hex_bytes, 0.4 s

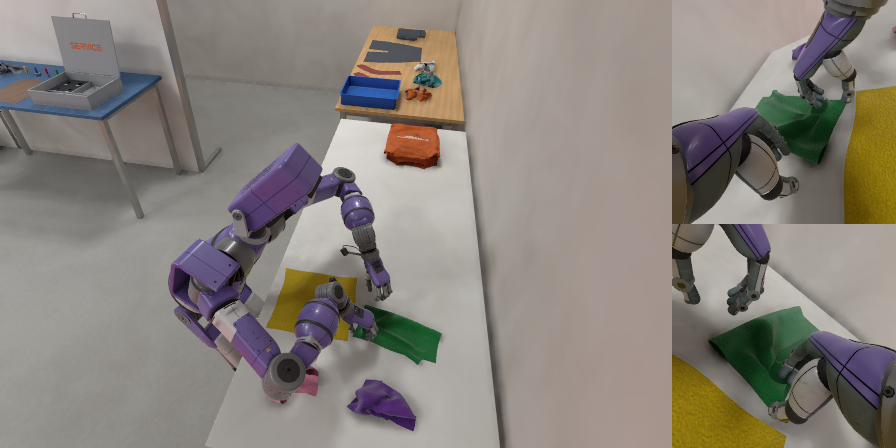R 103 1134 758, 0 100 0, 99 0 -12, 35, tips 15 22 125, 21 72 125, 4 72 125, -12 71 121. L 156 1103 894, 0 100 1, -55 -1 84, 31, tips 15 -24 124, 21 -70 125, 4 -70 125, -12 -71 122. Base. Camera 1956, 1 66 75, 100 -2 0

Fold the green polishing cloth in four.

8017FF7738007FF77DA30800800800800800800800800800800800800800800800800800800AA1800800800800800800800800800800800800800800800
